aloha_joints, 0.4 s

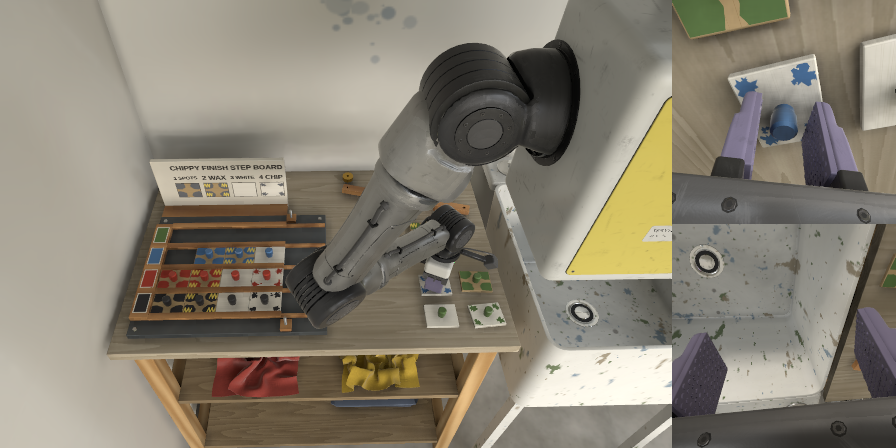R joints -18 23 -20 140 23 -109 22, 221 -185 1028, -2 14 -99, -24 96 13, 94. L joints -3 29 -51 106 15 -81 118, 237 149 846, 0 0 -100, -91 42 0, 32. Torso joints 581. Base. Camera -408 394 1743, 67 -2 -74, -2 -100 0
[-0.057, 0.513, -0.898, 1.853, 0.264, -1.412, 2.065, 0.34, -0.315, 0.408, -0.353, 2.437, 0.401, -1.909, 0.384, 1.00, 0.581, 0.000, 0.000, 0.000]

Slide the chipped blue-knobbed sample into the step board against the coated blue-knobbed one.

[-0.056, 0.513, -0.897, 1.853, 0.264, -1.413, 2.065, 0.00, -0.315, 0.408, -0.352, 2.437, 0.401, -1.909, 0.384, 1.00, 0.581, 0.000, 0.000, 0.000]
